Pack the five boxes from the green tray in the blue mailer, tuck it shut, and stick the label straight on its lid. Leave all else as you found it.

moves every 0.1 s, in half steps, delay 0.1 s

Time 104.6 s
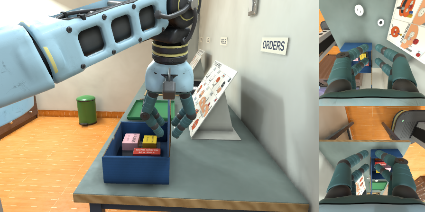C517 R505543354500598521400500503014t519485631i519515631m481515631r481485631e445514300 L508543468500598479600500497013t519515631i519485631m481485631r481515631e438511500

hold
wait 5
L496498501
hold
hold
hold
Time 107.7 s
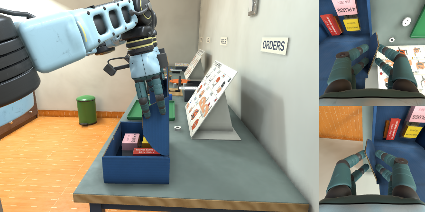C517 R497543380521598500501500600015t519483631i519515631m481515631r481486631e450508313 L498543443521598500503499600015t519516631i519485631m481486631r481515631e437508500

R496498521502558500500t500506498i500492497m500491497r500509497 L495498477498442500500t500495499m500499500
R498498509502530500500t500504499i500497499m500495498r500503499 L495498487498470500500t500496499
R496498493502488500500t500501500i500503501m500500501r500497501 L496498503500512500500
R498498480500454500500 L499498516500548500500
R500498469500424500500 L501498526500576500500t500499500
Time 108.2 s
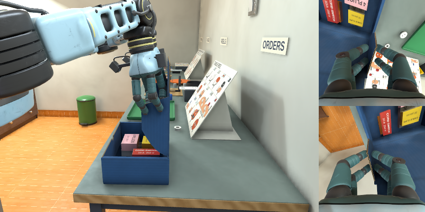C517 R496543382520598495523500597007t519485630i519509629m481511631r481491629e451507318 L497543441520598504481500598012t519513630i519485631m481484631r481515631e440507497

R505498464500408500500t500501500i500503501m500500499r500498501 L505498532500592500500
R509500463500400500500t500500501m500501499r500498501 L509498533500598500500m500501500
R512500467500398498500i500503501m500501500r500497501e487512458 L512498530500602500500t500499500
R513500473500398498500t500501500i500501501r500498501e489508468 L514498526500602500500t500501500
R509498474500400498500m500499500 L509500525500600500500m500502500
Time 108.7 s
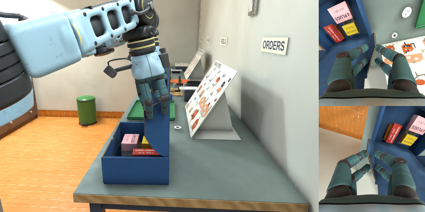C517 R498543377520598507466500594010t519485631i519512630m481513630r481489630e449509310 L499543446519598492537500593012t518513631i519485631m481484631r481515631e436509501

R492498461500414500500i500502500m500501500r500498500 L493498536500588498500
R470498445500428500500t500494500i500508501m500507501r500492501 L474498554500572498500t500507500i500494500m500495500r500506500
R452500428500444500500t500484500i500518501m500517501r500482501 L455500571500556498500t500516500i500485500m500485500r500515500
R451500420502452498500 L453500579500548498500
R480508424504448497500m500511500r500489500 L484506573497552496500t500509500
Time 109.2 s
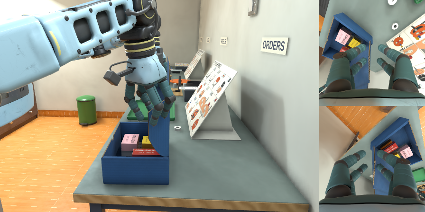C517 R494543366514598517422500563036t519473631i519525631m481525632r481475632e444513298 L495543457513598483580500559036t518527631i519474631m481475631r481526631e428512508

R523514434507440496500 L525514560493560497500
R558520447511432496500 L561520547489568496500m500498500
R576522462515426495500 L578522533485574495500e548502466
R576518492517420494500 L576518503481580496500
R570512524522416496500 L570510471479584496500
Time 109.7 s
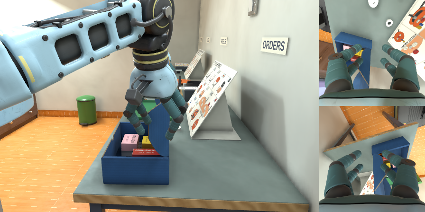C517 R502546357506596529403499523044t519470631i519530631m481530631r481470631e442517295 L504546465504596471598502519043t518530631i519470631m481471631r481530631e432514506

R563508546522416497500 L561506449479584496500
R554506554520424498500 L553504442481576498500
R535504542514444497500 L535502454487554499500
R517500525 L519500472493532497500
R502498512
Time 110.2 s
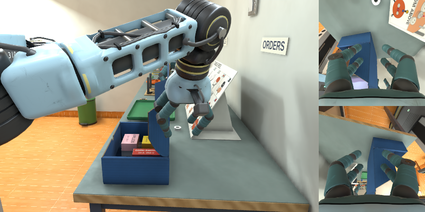C517 R512547365491592539402499479044t519470631i519530631m481530631r481470631e450517309 L514547457489592462597501476043t518530631i519470631m481470631r481530631e444513493

hold
hold
L498500498500500500500
R496500501 L495500495
R484498511500494500500 L483498485500502500500
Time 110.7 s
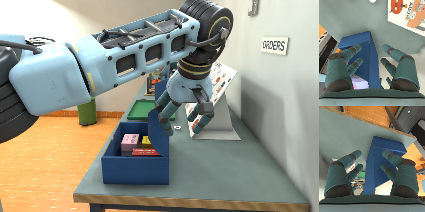C517 R512547366490591539403500476044t519470631i519530631m481530631r481470631e451517311 L514547457489592461596500472043t518530631i519470631m481470631r481530631e446513491

R470498525500488500500e500498502 L470496472500506498500
R461498537500482498500e500500502 L459496459500512498500
R458498545502482498500e503502505 L454498454500518500500
R462498551502486500500e507502515 L456498448
R466498552502492500500 L460500447500510500500
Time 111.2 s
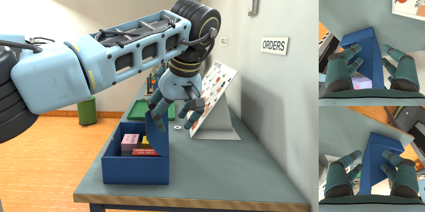C517 R507547371488592538405501468044t519470631i519530631m481530631r481470631e450517311 L508547451487592462594499466043t518530631i519470631m481470631r481530631e444514494

R462500545500496492500 L461500451498504492500
R454502532500498482500 L455502462499502484500
R444506518500500471500 L446504476499500474500
R440510508501500463500 L440508488499500467500
R437514503500500461500 L438514495498500462500
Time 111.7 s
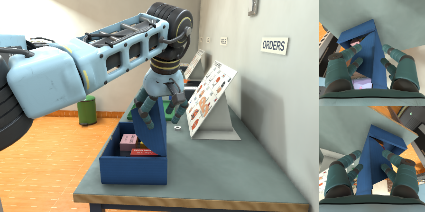C517 R499547378496593538407510465044t519470631i519530631m481530631r481470631e449519308 L500547443494593463592491463043t518530631i519470631m481470631r481530631e440516499

R437520501498500462500 L436520497500500461500
R435526501495500466500 L434524497502500463500m500500499
R433532502492500473500e473508461 L432532498508500470500
R431540502486494493500e489504484 L428538499514506491500
R431550500480488514500e503502505 L428548499521512512500m500499500
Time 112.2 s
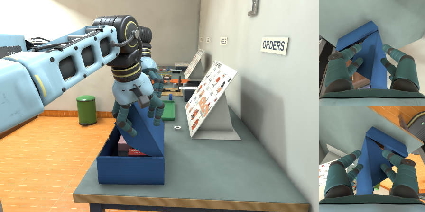C517 R488552379518592535412531465044t519470631i519530631m481530631r481470631e442522296 L489552443517592465588469463043t518530631i519470631m481471630r481530631e424518511

R436562499477486535500m500501500 L433560500523516534500
R445570499475486548500 L443568500524514548500m500499501
R455572499476490552500 L455572499523510552500
R465570499480494549500 L465570499523506550500
R477550499485496536500m500499500 L478552501516504536500r500498500
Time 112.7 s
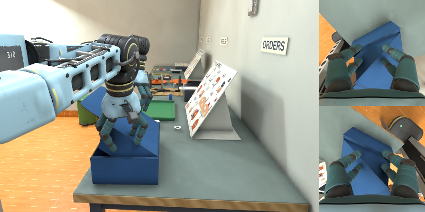C517 R476565378490597521411501455044t519470631i519530631m481531631r481469631e445525301 L476565444490597479588499453043t518530631i519470631m481469631r481531631e428520509

R487530499r500501500 L488530500510502520500
Rm500499500r500502500
hold
hold
hold
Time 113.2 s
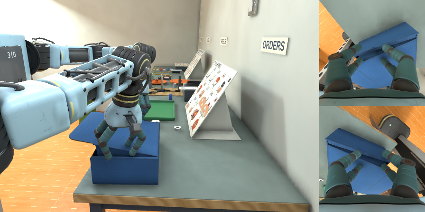C517 R474569378481597517412491454044t519470631i519530631m481530631r481469631e446526303 L475569444481597484587509452043t518530631i519470631m481470631r481531631e431521507

R502482500t500505500i500495500m500495500r500506500 L498500498
R502462502500504500500r500505500 Lr500497500
R490448510500526498500t500505500i500494500m500495500r500505500
R472444520497552496500t500505500i500494500m500495500r500505500
R453454530497576496500t500505500i500494500m500495500r500505500e495476487
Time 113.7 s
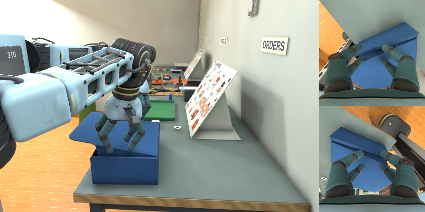C517 R474564379483597518409491459034t519475631i519525631m481526631r481474631e447525303 L475569444481597484587509452043t518530631i519470631m481470631r481530631e431521506

R445466538495590497500t500505500i500494500m500495500r500505500e499474494 L498496498t500507500i500494500m500494500r500504500
R441476543495598497500t500505500i500494500m500495500r500505500 L503476493500506500500t500516500i500484500m500485500r500516500
R440484545495602497500t500505500i500494500m500495500r500505500 L515456485501514496500r500519500
R440488545495604497500t500505500i500494500m500495500r500505500 L541456461502538491500r500516500
R438490546494604499500t500505500i500494500m500495500r500505500 L566470435503562485500r500508500e577482427
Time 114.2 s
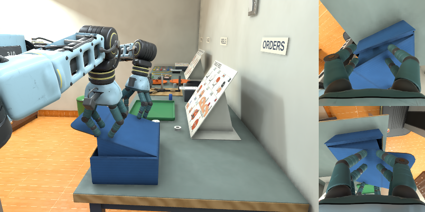C517 R464558387498598520402494519016t519483631i519515631m481518631r481482631e447520303 L476565443481597484585508449071t519544631i519457631m481457631r481544631e432521506

R438492546494604499500t500505500i500495500m500495500r500505500 L585488415504582481500r500501500
R438492546494604501500t500505500i500497501m500495500r500505500 L595500407503590477500r500497500
R438494548494604501500t500505500i500497501m500495500r500505500 L597514404503594475500
R438496548494604501500t500505500i500498501m500495500r500505500e522470577 L597526406503594475500
R439500549495604503500t500505500i500498501m500495500r500505500e518468588 L595538407503592475500
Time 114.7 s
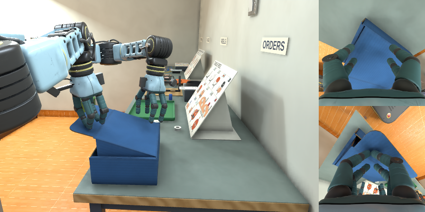C517 R453557396510599512436497577000t519490631i519505630m481511631r481489631e451515312 L493564427487599495548502412075t519545631i519455631m481455631r481546631e447518489

R441504549495602505500t500505500i500499501m500495500r500505500 L588548414503588475500
R443514549497592505500t500503499i500501500 L563562432502568479500
R446526546496578503500t500505498i500494498m500494498r500506498 L536570456503546483500
R456548534498552500500t500508497i500490496m500491496r500509496 L507568476502526489500
R468566521t500512495i500483492m500485492r500515492 L490558490
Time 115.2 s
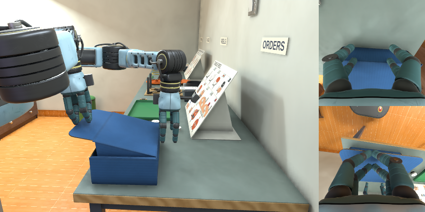C517 R442560405512599500496500600000t519494632i519505631m481506631r481494631e454511332 L507576414499600501501501400075t519545631i519454631m481455631r481546631e456522470

R477580507502512498500t500514492i500479488m500481489r500519489 L487538497
R482584500502504498500t500514493
R481584498m500482490
R482580500r500518490
R482576500t500510495i500484492m500486493r500514493 L496500499
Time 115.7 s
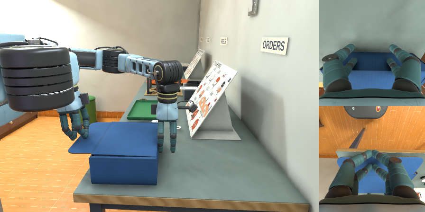C517 R438575406514599500501500600000t519495631i519505631m481505630r481495630e454517334 L506581413500600501498501400075t519545631i519454631m481455631r481546631e455524471

R484572499t500503498i500494497m500496498r500504498
R489570498500500500500t500502499i500496498m500498499r500502499
R496564499t500503498
R500548498t500503498
Rm500497498e500504500
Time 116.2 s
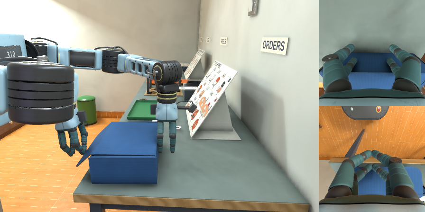C517 R436587407514599500501500600000t519493631i519506631m481506631r481494630e454522335 L506581413500600500498500400075t519545631i519454631m481454631r481546631e455524471

hold
hold
Rt500503499i500496498m500497499
hold
R502494500
R502474500500502498500
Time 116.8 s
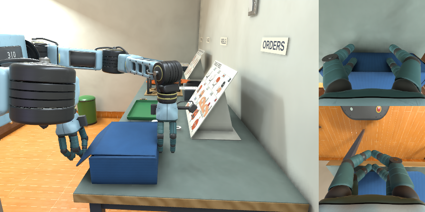C517 R436589406514599500501500600000t519493631i519506631m481507630r481494631e454523336 L506581413500600500498500400075t518545631i519454631m481454631r481545631e455524471

R504450501 Lr500500499
R508428500501502496500t500502499
R515418501501502494500i500497498
R528418498500502490500 Lr500501500
R541426500500500490500r500503498
